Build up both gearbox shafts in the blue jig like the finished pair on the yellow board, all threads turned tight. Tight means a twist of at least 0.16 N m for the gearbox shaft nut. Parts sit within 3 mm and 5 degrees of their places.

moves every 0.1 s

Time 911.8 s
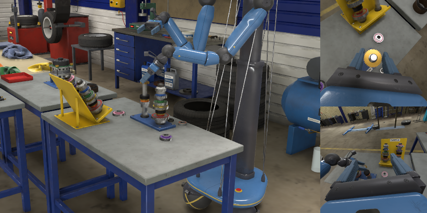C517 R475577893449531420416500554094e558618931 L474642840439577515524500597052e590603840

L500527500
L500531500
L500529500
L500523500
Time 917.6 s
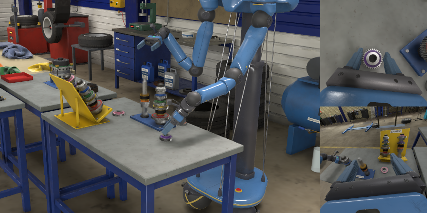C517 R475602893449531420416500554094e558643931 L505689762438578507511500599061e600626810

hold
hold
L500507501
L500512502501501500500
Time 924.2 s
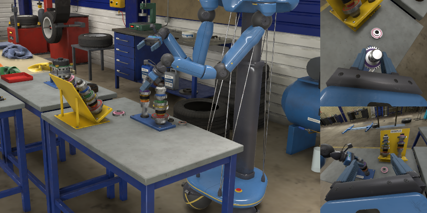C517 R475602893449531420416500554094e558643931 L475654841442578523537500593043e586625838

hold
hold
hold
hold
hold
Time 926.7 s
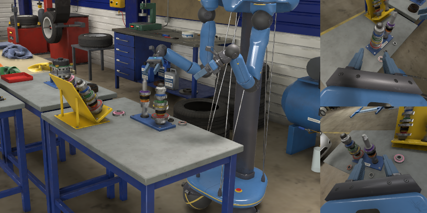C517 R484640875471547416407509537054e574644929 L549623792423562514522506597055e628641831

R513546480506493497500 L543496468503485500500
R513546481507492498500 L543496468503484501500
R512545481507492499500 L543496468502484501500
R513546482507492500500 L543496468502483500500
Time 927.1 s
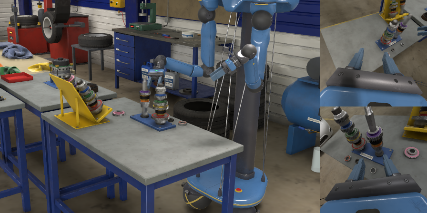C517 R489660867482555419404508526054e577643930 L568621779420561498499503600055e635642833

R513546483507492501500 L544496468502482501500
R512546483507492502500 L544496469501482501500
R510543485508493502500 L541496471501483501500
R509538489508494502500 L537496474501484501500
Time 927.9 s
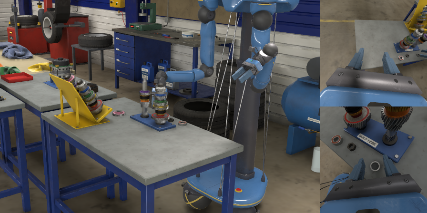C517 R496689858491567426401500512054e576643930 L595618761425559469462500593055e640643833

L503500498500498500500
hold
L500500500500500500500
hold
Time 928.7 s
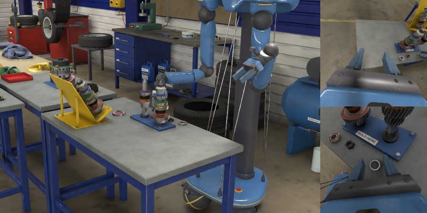C517 R496693858491567426401500512054e576643930 L596619761425559469461500592055e640643833

R500514500
R500509500
R500505500
R500502500
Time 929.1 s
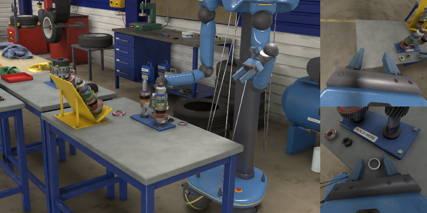C517 R496697858491567426401500512054e575644930 L596619761425559469461500592055e640643833

hold
R500500501501499500460
R500500501501499500460
R500499500500500500460
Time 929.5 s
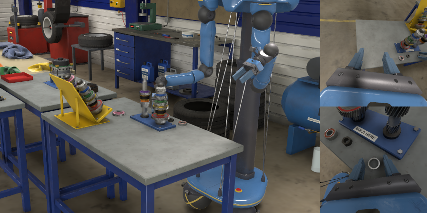C517 R496697858492567426401500511054e575644930 L596619761425559469461500592055e640643833

hold
R500500500500500500460
R500500500500500500465
hold
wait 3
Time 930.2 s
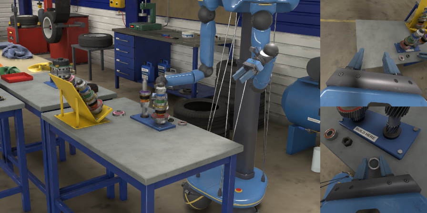C517 R496697858491567426401500511034e575644930 L596619761425559469461500592055e640643833

R500492500
R500483500
R499474498500499500500
R497466497500497500500
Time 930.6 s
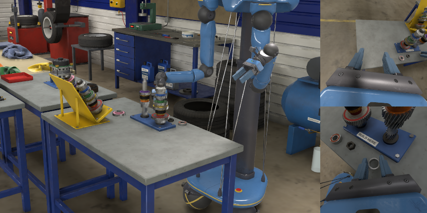C517 R496688858492567426401500510034e575644930 L596619761425559469461500592055e640643833

R494458495500496500500
R493453494500495500500
R493451493499496500500
R492450492499497500500
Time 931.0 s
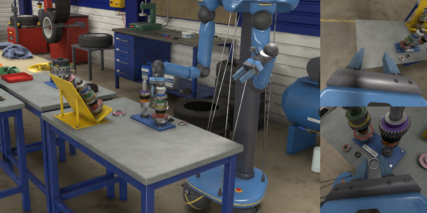C517 R493668855496567426400500505034e569644928 L596619761425559469461500592055e640643833

R491450491500497499500
R490451491
R489451489500500500500
R488452488
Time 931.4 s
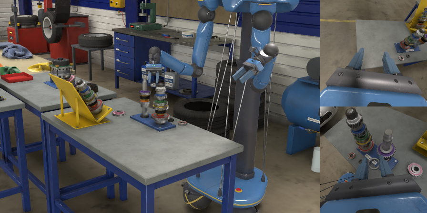C517 R488646851498567426400500503034e557642923 L596619761425559469461500592055e640643833

R486455486499502500500
R483460482499503500500
R481469479499504501500
R481479479500504501500
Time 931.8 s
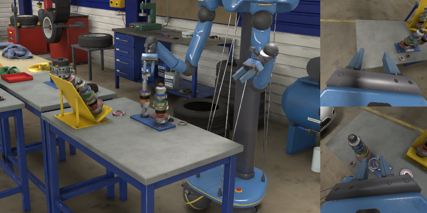C517 R481630843494567426400500508034e544638916 L596619761425559469461500592055e640643833

R484490481500504500500
R487498486500503500500
R493503492500502500500
R498505498
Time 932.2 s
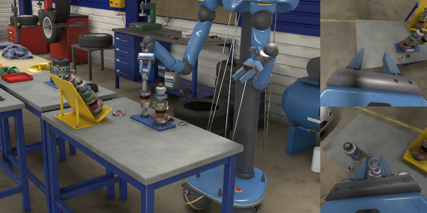C517 R476630837492567426401500511034e539636911 L596619761425559469461500592055e640643833

hold
R501501501
hold
hold
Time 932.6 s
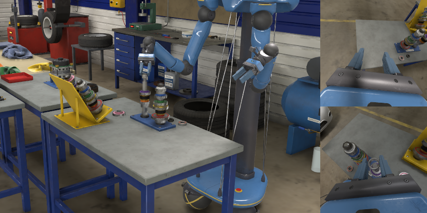C517 R477631837491567426401500512034e540636912 L596619761425559469461500592055e640643833

R500505501
R500511502
R500514501
R500514500
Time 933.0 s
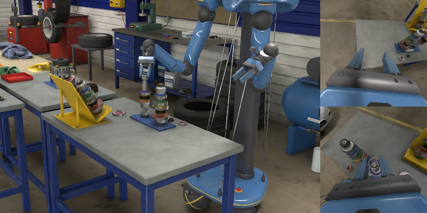C517 R476635838491567426401500512034e542637913 L596619761425559469461500592055e640643833

R500515500
R500515500
R500517501
R499522501
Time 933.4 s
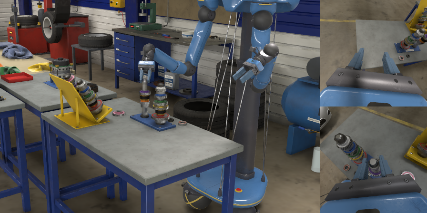C517 R477643838491567426401500511034e545638914 L596619761425559469461500592055e640643833

R499522500
R499521500
R499515500
R499508499500500500512
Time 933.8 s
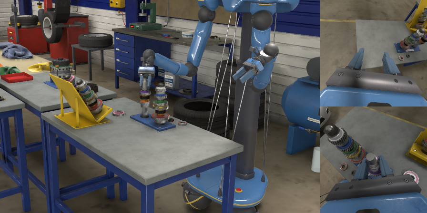C517 R477651838492567426401500511034e548639916 L596619761425559469461500592055e640643833

R499503499
hold
hold
hold
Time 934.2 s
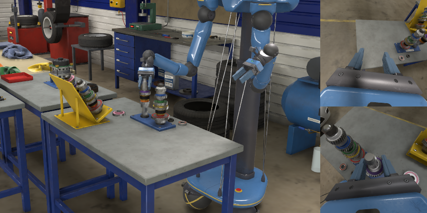C517 R476651837492567426401500511046e548639916 L596619761425559469461500592055e640643833

hold
hold
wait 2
R500500501
hold
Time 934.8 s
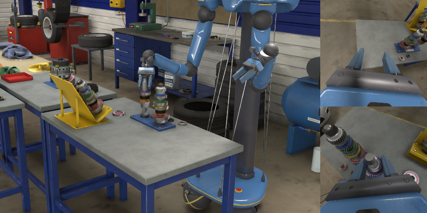C517 R476651838492567426401500511046e548639916 L596619761425559469461500592055e640643833

hold
hold
R501494506500500500524
R502489512
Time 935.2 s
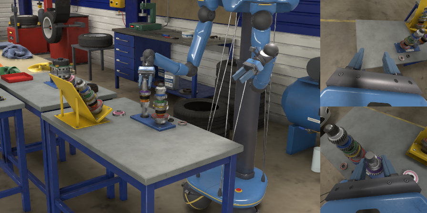C517 R477649839491567426401500511046e548640916 L596619761425559469461500592055e640643833

R502485516
R503485517
R507491513500503500500
R512498507499507499500
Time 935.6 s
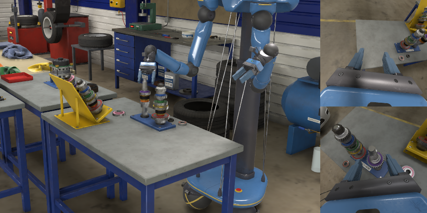C517 R479645846489567426401500515070e549640919 L596619761425559469461500592055e640643833

R519504504498510498500
R525508501498511498500
R533514496499509499500
R539519490499506500500
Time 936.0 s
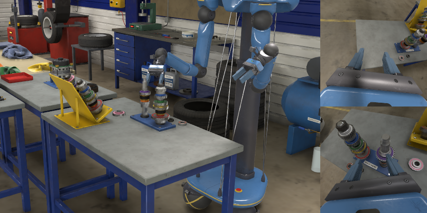C517 R491650845480566427404503529070e563643924 L596619761425559469461500592055e640643833

R540523483500501500500
R538526478501497500500
R536527476501495500500
R535528475501494500500
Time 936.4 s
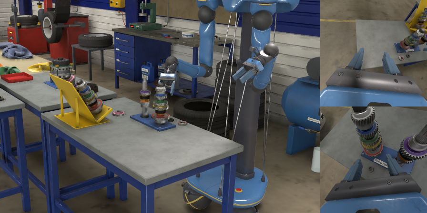C517 R508661835483566427403502525070e574644931 L596619761425559469461500592055e640643833

R534529474500494500500
R533529473500494500500
R532530474500494500500
R531531474500494500500
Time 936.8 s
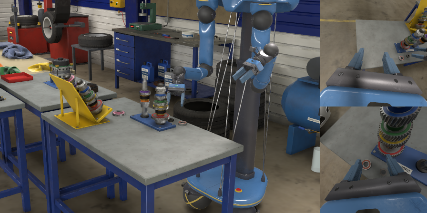C517 R521672825488567426402502517070e574643933 L596619761425559469461500592055e640643833

R527530477500495501500
R522528480500497501500
R515524486500498501500
R510518492
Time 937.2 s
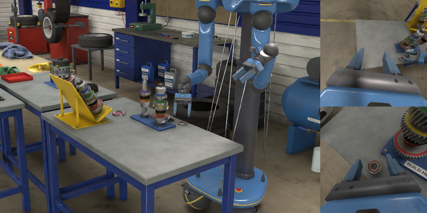C517 R531686816491567426401500512070e573644931 L596619761425559469461500592055e640643833

R505512497500499500500
R501508500
hold
R500501500
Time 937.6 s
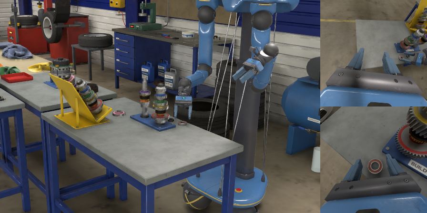C517 R532689816492567426401500511070e573644931 L596619761425559469461500592055e640643833

hold
hold
R501506501
R501512501
R501515500
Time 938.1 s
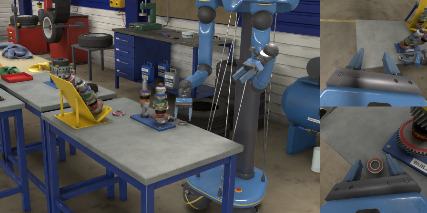C517 R532692816492567426401500511070e573644931 L596619761425559469461500592055e640643833

R500514500
R500510500
R500505500
R500502500
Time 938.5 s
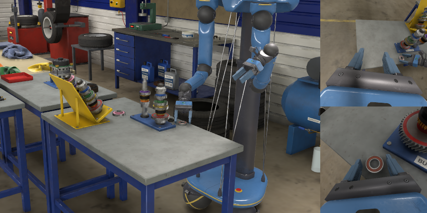C517 R532696816492567426401500511070e572644930 L596619761425559469461500592055e640643833

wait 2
R500500500500500500460
R500500500500500500460
R500500500500500500460
R500499500500500500460
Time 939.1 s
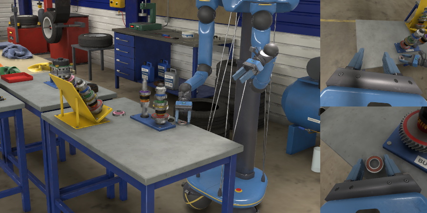C517 R532697816492567426401500511052e572644930 L596619761425559469461500592055e640643833

R500499501500500500460
R500499500500500500490
R500500500500500500490
R500500500500500500490
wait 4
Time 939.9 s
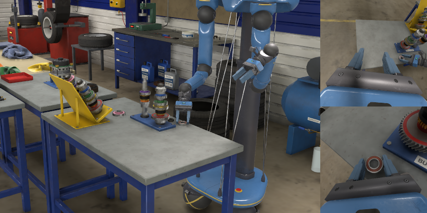C517 R532697816492567426401500511051e572644930 L596619761425559469461500592055e640643833

R500491500
R499482501
R495474502500499500500
R490468505
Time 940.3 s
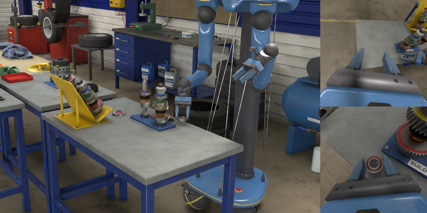C517 R531688817492567426401500510051e573644931 L596619761425559469461500592055e640643833

R485461507500498500500
R480457510500498500500
R476455511
R474455511500499500500
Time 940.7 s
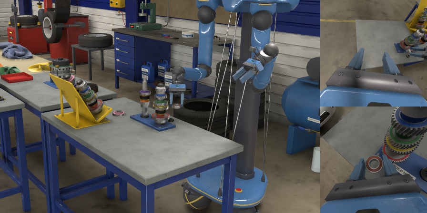C517 R521669821494567426400500508051e572644929 L596619761425559469461500592055e640643833

R472456511
R471456511
R469457511
R468458512
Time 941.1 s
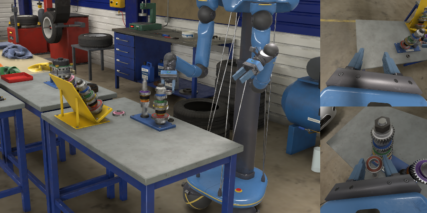C517 R508651826494567426400500508051e565643922 L596619761425559469461500592055e640643833

R467460512
R465461511500501500500
R463463512500502500500
R462467513
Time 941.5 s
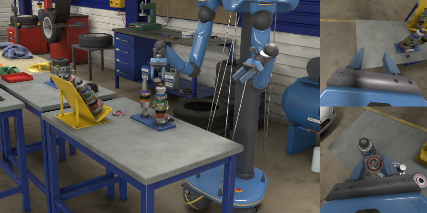C517 R493634831493567426400500509051e552640914 L596619761425559469461500592055e640643833

R462476514500502501500
R464484514
R470493512500501500500
R478500509
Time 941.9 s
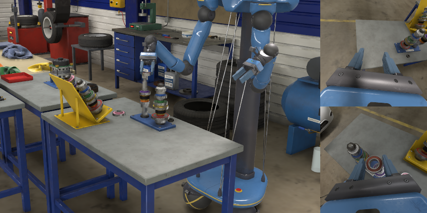C517 R478629837492567426401500511051e540636911 L596619761425559469461500592055e640643833

R489504505
R497505501
hold
hold
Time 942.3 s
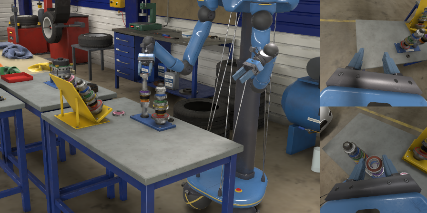C517 R476630837492567426401500511051e539636912 L596619761425559469461500592055e640643833

hold
hold
R500505501
R500511501499501500500
R500513501
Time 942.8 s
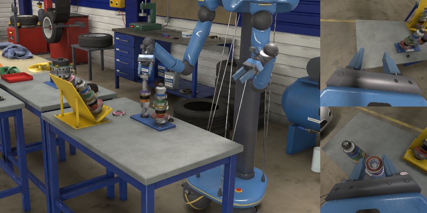C517 R476633838491567426401500512051e541637912 L596619761425559469461500592055e640643833

R500513500500500500500
R501513500
R500513500
R500514500
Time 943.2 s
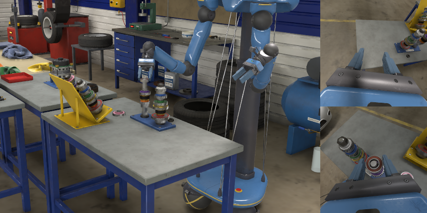C517 R476639837492567426401500511051e543638914 L596619761425559469461500592055e640643833

R500515501
R499518500
R499516499
R499511499
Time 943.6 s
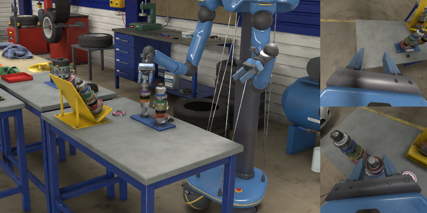C517 R477646838492567426401500512051e546639915 L596619761425559469461500592055e640643833

R499506499500500500512
hold
hold
hold
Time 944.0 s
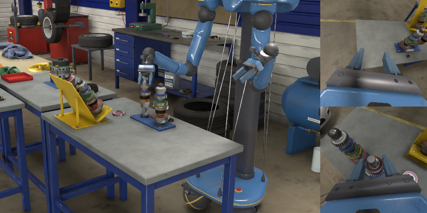C517 R477647838492567426401500511052e546639915 L596618761425559469461500592055e640643833

hold
R500500500
hold
hold
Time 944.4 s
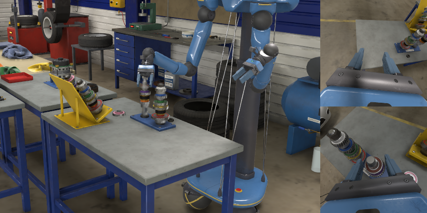C517 R476648837492567426401500511063e546639915 L596619761425559469461500592055e640643833

hold
R501494506
R502489512
R502485517
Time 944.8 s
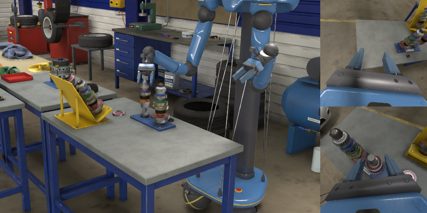C517 R477645840492567426401500512063e546639916 L596619761425559469461500592055e640643833

R501485519
R494492518499498500500
R486503517497496500500
R476514518497496499500
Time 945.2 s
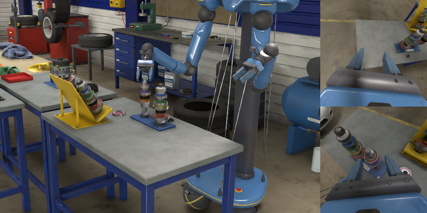C517 R474642848494565425400501509063e545639918 L596619761425559469461500592055e640643833

R469522519498497499500
R465528516498499500500
R464534512499501500500
R464537509500504500500
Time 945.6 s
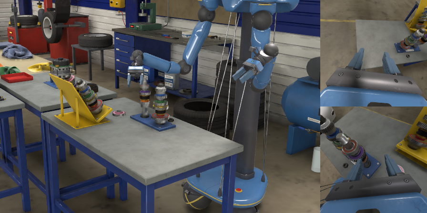C517 R459654854496563422400502506063e537636920 L596619761425559469461500592055e640643833

R464540507501506500500
R466542506502507501500
R467542505502507501500
R471541504503508501500
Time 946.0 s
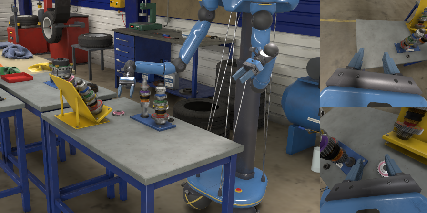C517 R444672857490564424401502515063e528632919 L596619761425559469461500592055e640643833

R475539503503508501500
R483532502503506501500
R490524501502504501500
R495516500
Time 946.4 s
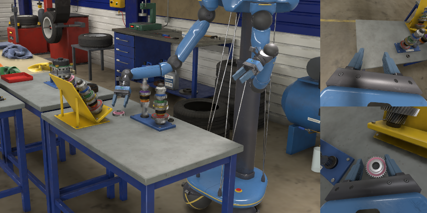C517 R436687858483566427403500524063e522628918 L596619761425559469461500592055e640643833

R498509500501501500500
R500503500
hold
hold
